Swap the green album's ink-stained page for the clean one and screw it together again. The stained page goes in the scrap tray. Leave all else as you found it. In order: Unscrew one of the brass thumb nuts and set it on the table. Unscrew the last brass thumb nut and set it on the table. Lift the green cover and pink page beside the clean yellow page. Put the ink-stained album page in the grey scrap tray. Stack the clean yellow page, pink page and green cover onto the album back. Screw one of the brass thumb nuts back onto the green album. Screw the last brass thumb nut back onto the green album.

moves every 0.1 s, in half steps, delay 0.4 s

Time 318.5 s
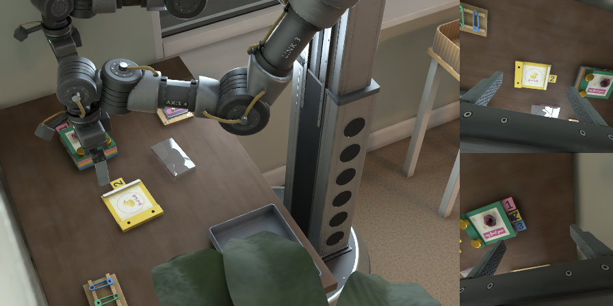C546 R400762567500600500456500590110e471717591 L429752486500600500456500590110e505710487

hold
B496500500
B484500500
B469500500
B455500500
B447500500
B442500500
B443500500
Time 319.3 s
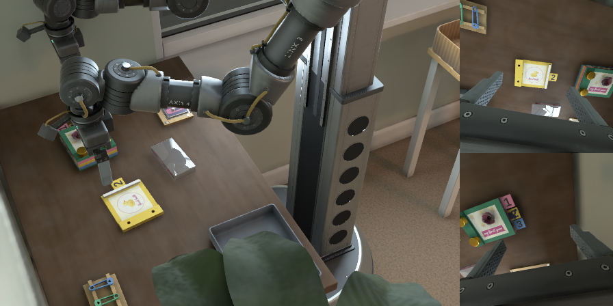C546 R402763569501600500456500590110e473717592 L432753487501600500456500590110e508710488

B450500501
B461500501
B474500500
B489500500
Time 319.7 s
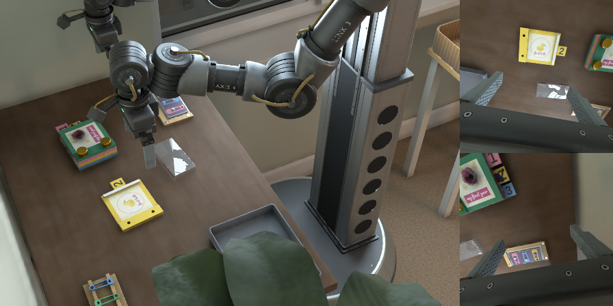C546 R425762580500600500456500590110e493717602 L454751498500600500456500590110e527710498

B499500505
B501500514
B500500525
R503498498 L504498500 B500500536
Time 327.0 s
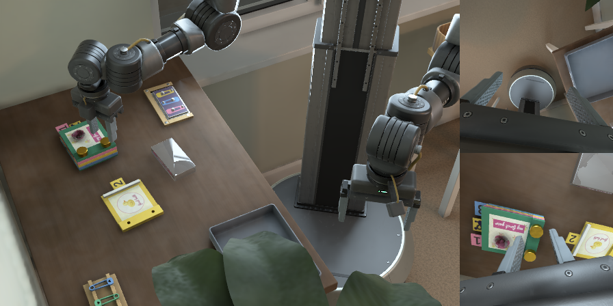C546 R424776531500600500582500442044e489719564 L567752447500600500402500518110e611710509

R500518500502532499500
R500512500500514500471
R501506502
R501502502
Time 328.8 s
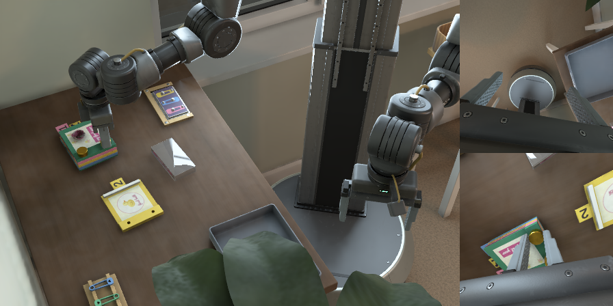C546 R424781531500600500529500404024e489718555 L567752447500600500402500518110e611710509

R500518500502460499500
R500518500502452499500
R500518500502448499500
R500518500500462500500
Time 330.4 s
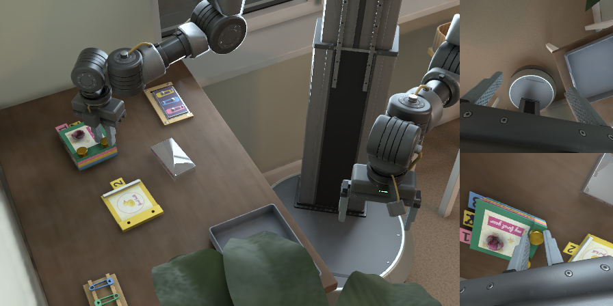C546 R424782531500600500596500472024e492720561 L567752447500600500402500518110e611710509

R500506500500376500500
R500506500500374500500
R500506500500376500500
R500506500500378500500
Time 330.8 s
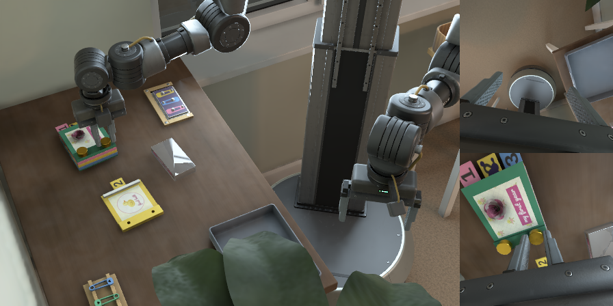C546 R424782531500600500586500551024e494720563 L567752447500600500402500518110e611710509

R500506500500376500500
R500506500500376500500e483496506
R500506500500376500500
R500506500500376500500
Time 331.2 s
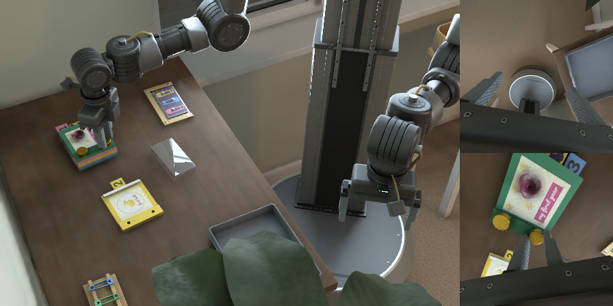C546 R424782531500600500520500598024e494720564 L567752447500600500402500518110e611710509

R500506500500376500500
R500508500500376500500
R500508500500376500500
R500508500500376500500
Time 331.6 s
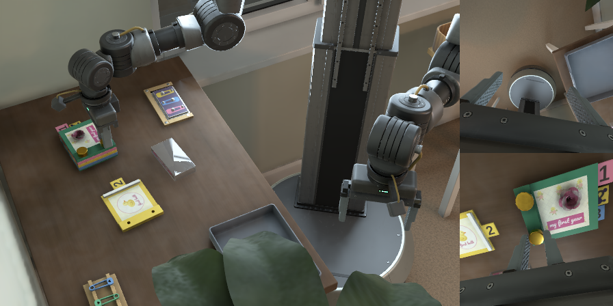C546 R424781531500600500442500582024e491719564 L567752447500600500402500518110e611710509

R500508500500376500500
R501508502500378500500e465492520
R501508502500380500500e481496515
R501508502500394500500e495500510
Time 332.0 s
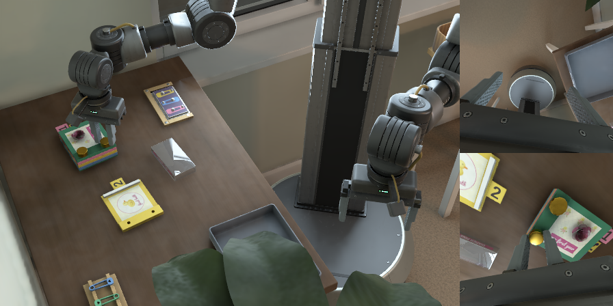C546 R424781531500600500401500513024e486718564 L567752447500600500402500518110e611710509

R501508502500414500500e501500509
R501508502500450500500e501500509
R501508502500478500500
hold
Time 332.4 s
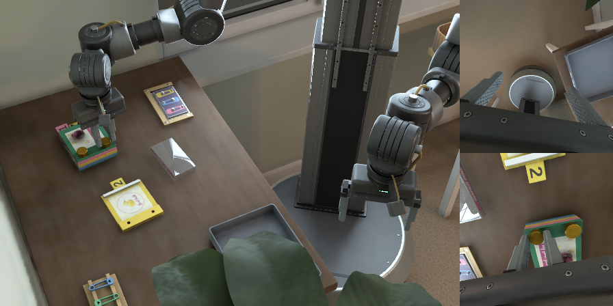C546 R424781531500600500422500437024e480717566 L567752447500600500402500518110e611710509

hold
R500504500
R500500500500500500510
R501500502500500500508
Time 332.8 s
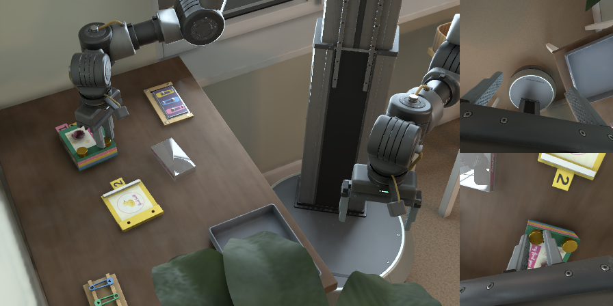C546 R424781531500600500452500412024e481717566 L567752447500600500402500518110e612710509

hold
hold
R502498499500504500500
R500500500500528500500
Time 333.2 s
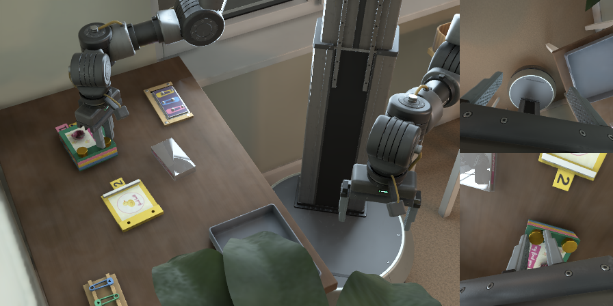C546 R424781531500600500453500412033e481717566 L567752447500600500402500518110e611710509

R499504498500558500500
R500506500500590500500
R500504500500612500500
R500500500500624500500
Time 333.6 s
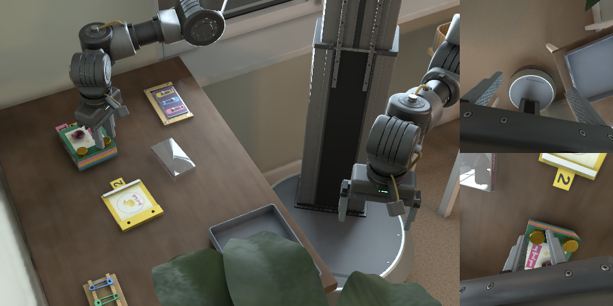C546 R424781531500600500451500413032e481717566 L567752447500600500402500518110e611710509

R500500500501626502500
R502500499501626502500
R501500502501628502500
R500500500500626500500
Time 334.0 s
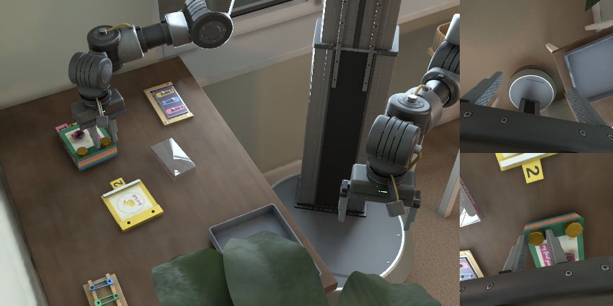C546 R424782531501600500409501459032e486718565 L567752447500600500402500518110e611710509

R500500500500626500500
R500500500501626502500
R500500500501626502500
R500500500501626502500
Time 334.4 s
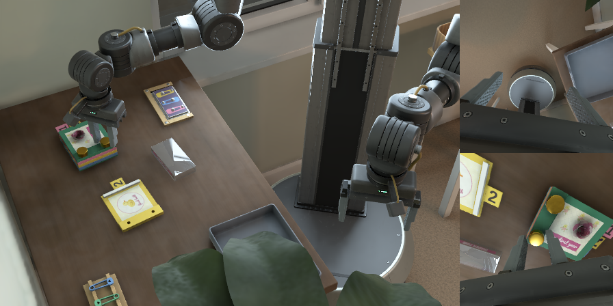C546 R424782531500600500409500542032e491719564 L567752447500600500402500518110e611710509

R500500500500628500500
R500500500500626500500
R500500500500626500500
R500500500500626500500
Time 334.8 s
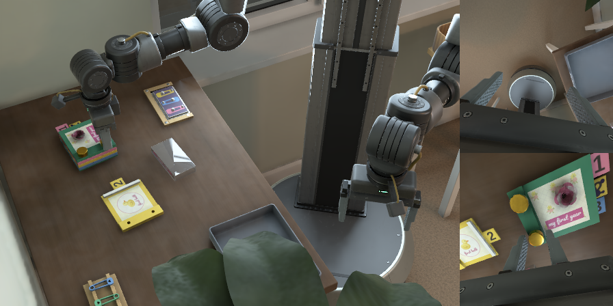C546 R424782531500600500472500596032e494720564 L567752447500600500402500518110e611710509

R500500500500626500500
R500500500501626502500
R500500500501626502500
R501500502500626500500
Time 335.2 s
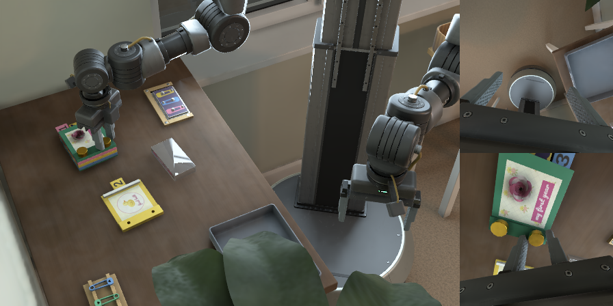C546 R424782531500600500555500583032e494720563 L567752447500600500402500518110e611710509

R501500502500628500500
R500498500500626500500
R500500500502624499500
R500500500502608499500
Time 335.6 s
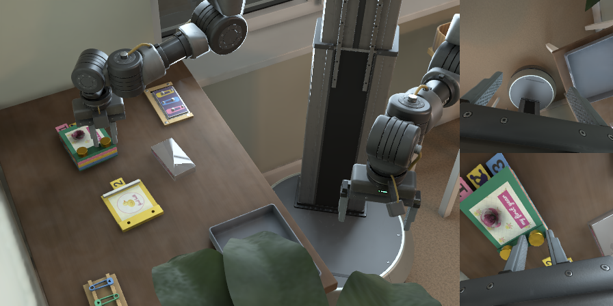C546 R424782531500600500599500513032e492719560 L567752447500600500402500518110e611710509

R500500500502584499483e490494480
R500500500500548500500
hold
R500500500500504500500
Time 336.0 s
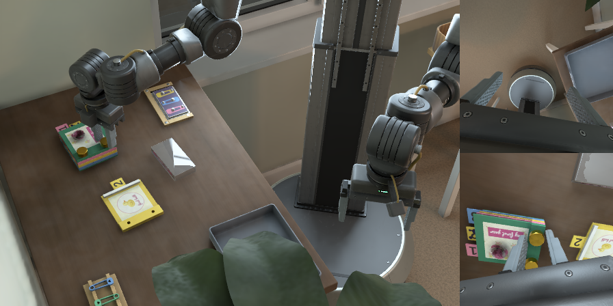C546 R424782531500600500576500435032e489718554 L567752447500600500402500518110e611710509

R500500500500496500500
R500502500500470500500
R500506500500440500500
R500506500500408500500
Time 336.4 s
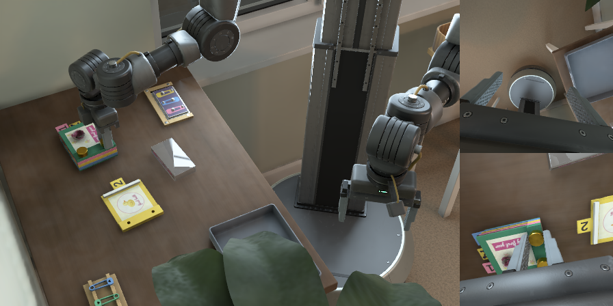C546 R424782531500600500553500415024e488717551 L567752447500600500402500518110e611710509

R501506502500386500500
R501506502500374500500
R501506502502372499500
R501506502503372501500
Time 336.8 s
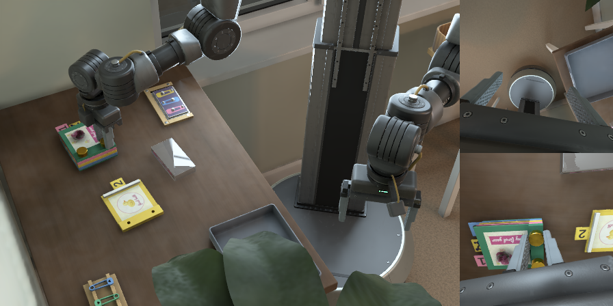C546 R424782531500600500572500431024e489717552 L567752447500600500402500518110e611710509

R501506502501372502500
R501506502500370500500
R501506502500370500500
R501506502500370500500
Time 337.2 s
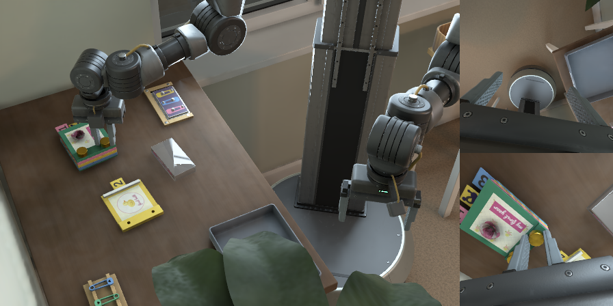C546 R424782531500600500600500506024e492719558 L567752447500600500402500518110e611710509

R501506502500372500500
R501506502500372500500
R501506502500372500500
R501506502500370500500
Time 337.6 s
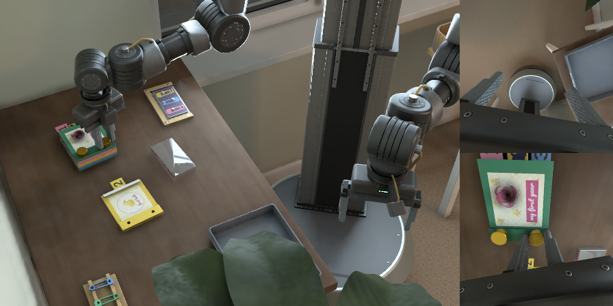C546 R424782531500600500560500580024e494720562 L567752447500600500402500518110e611710509

R501506502500370500500
R501506502500370500500
R501506502500370500500
R501506502500372500500
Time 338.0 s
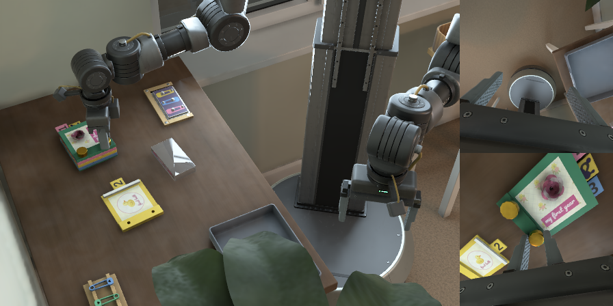C546 R424782531500600500479500598024e494720564 L567752447500600500402500518110e611710509

R501506502500372500500
R501506502501370502500
R501506502501370502500e460494516
R501508502500372500500
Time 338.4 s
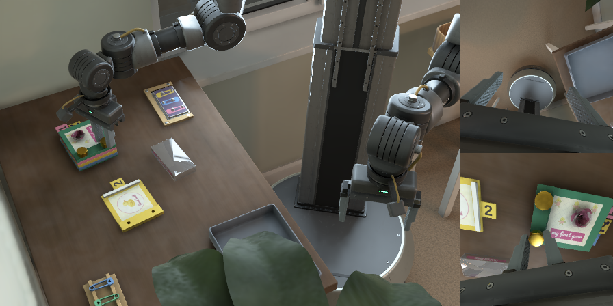C546 R424782531500600500412500548024e492719564 L567752447500600500402500518110e611710509

R501506502500374500500
R501508502500390500500
R499508503500412500500e469492522
R499508503500448500500
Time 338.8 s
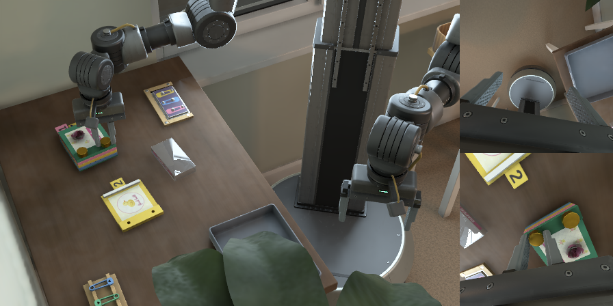C546 R424782531500600500406500465024e487719565 L567752447500600500402500518110e611710509

hold
R501508502500494500500
hold
hold
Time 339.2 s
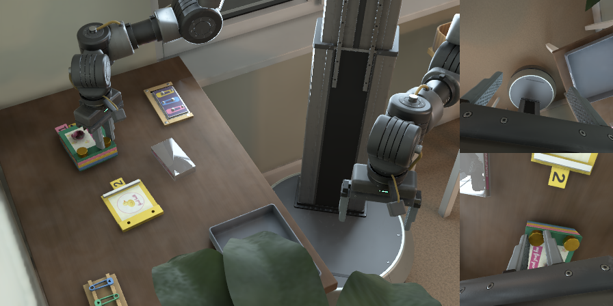C546 R424782531500600500449500414024e479717567 L567752447500600500402500518110e611710509

R499504503
R499500503500500500510
R501500502500500500508e511502498
Re509502499
R501500502
